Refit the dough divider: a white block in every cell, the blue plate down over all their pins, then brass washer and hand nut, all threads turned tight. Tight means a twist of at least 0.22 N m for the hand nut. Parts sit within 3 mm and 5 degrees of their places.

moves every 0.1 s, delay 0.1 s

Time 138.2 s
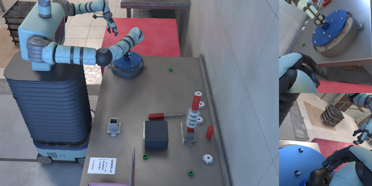C544 R485747593500600499442501582054t512506605i518573605m504571605e461697516 L460749650500600500430500572027t513488590i513434591m505464562e383726699

Rt500504500i500496500m500495500
Rt500504500i500496500m500495500
Rt500504500i500495500m500495500
Rt500499500i500495500m500495500
Ri500495500m500499500
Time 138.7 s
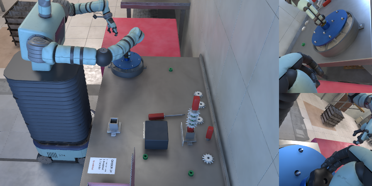C544 R486748593500600499442501582044t512509605i518567606m504565605e461697516 L460749650500600500430500572027t513488590i513434591m505464562e383726699

Ri500494500
Ri500494500
Rt500502500i500498500m500499500
Rt501512499i500493498m500495499
Rt501522497i499487497m500492498
R499499499500501500500t502526495i499483495m500491497
R499499499500512500500t501524495e501496490
R499499500500527500500t501525494i499482495m500490497
R499498500500535500500
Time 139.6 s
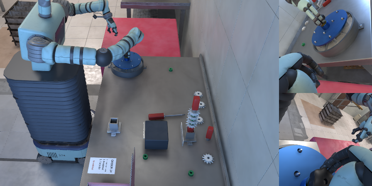C544 R485748593500600499449501586038t513511604i518561605m503562605e461697514 L460749650500600500430500572027t513488590i513434591m505464562e383726699

R500498500500537500500
R501499500500537500500t503525495
R500499499500537499500
R500498499501536499500
R500498498501535500500
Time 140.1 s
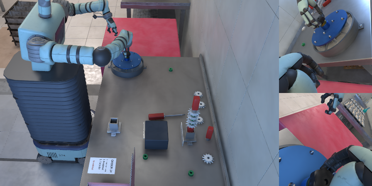C544 R485748593499600498515502599038t511511604i517561605m503563605e461686504 L460749650500600500430500572027t513488590i513434591m505464562e383726699

R500499498500534500500
R500499498500534500500
R500498498500535500500
R500498498500534499500
R500498497500523499500t506524495m501488497
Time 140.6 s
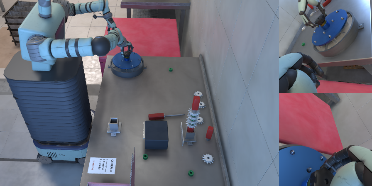C544 R486748594498600500571501570038t510512604i518561605m503563605e461676508 L460749650500600500430500572027t513488590i513434591m505464562e383726699

R500498497500510499500
Re500498504
Rt508524495
hold
hold
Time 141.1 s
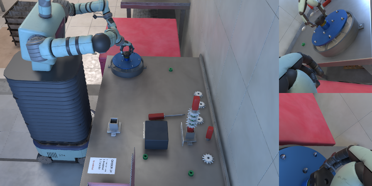C544 R486748594499600501584500554038t509512604i518561605m504564605e461675512 L460749650500600500430500572027t513488590i513434591m505464562e383726699

R499498497500510500500t509524495m499488497
R499498497500522500500
R500498497499528500500
R500498496499528500500
R499498496500519500500
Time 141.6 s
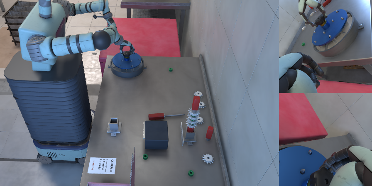C544 R486748594499600501595501531037t511512604i518561605m503564606e461673517 L460749651500600500430500572027t513488590i513434591m505464562e383726699

R499498496500509499500
hold
hold
Rt507520496i498485496m500489497
R498498497t503509499i499494499m500495499
R498498496t500499500i500501500m500501500
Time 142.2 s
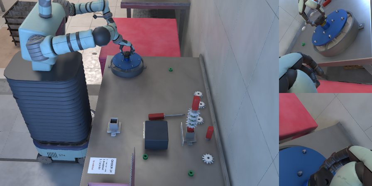C544 R487748594500600501599500515037t511512604i519560605m503564606e460672521 L460749650500600500430500572027t513488590i513434591m505464562e383726699

R499497496i500501500m500501500
R499493496t500498500i500501500m500501500e498493503
R499488498t500498500i499501500m500502500e498491501
R498480499t500496500i499503500m500504500e498490499
R498474499t501492500i499511499m500509499e497486498
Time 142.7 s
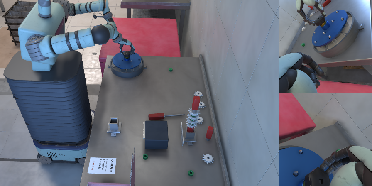C544 R487744593500600501599500514044t511510604i519565606m504567606e459669521 L460749650500600500430500572027t513488590i513434591m505464562e383726699

R499466496i499512499m500509499e495479493
R498461490t501495500i499509499m500506499
R494464476i499503500
R492469463t501500500
R491477457
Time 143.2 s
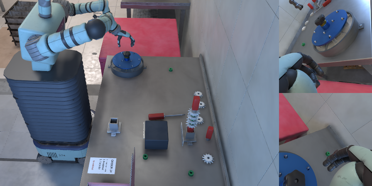C544 R485726586500600501599500514061t512502604i518576605m503576605e456657514 L460749650500600500430500572027t513488590i513434591m505464562e383726699

R491485458499500501500
R492490467
R495494478
R497497489
hold
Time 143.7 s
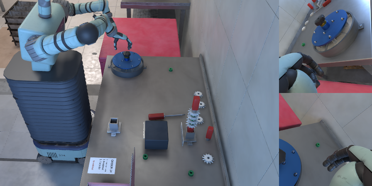C544 R482720569499600501599500514061t513503604i518576605m503576605e451652495 L460749650500600500430500572027t513488590i513434591m505464562e383727699

hold
hold
R499498499
hold
hold
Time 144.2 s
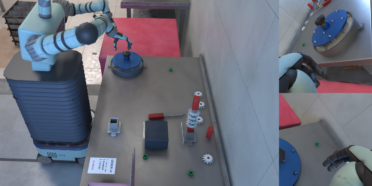C544 R482720569499600500599501514061t513503604i518576605m503576605e451651495 L460749650500600500430500572027t513488590i513434591m505464562e383726699

hold
hold
hold
hold
hold
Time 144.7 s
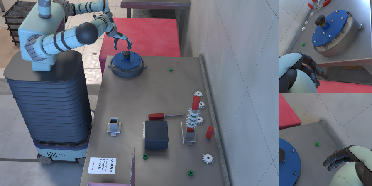C544 R482720569499600500599501514061t513503604i518576605m503576605e451651495 L460749650500600500430500572027t513488590i513434591m505464562e383726699

done
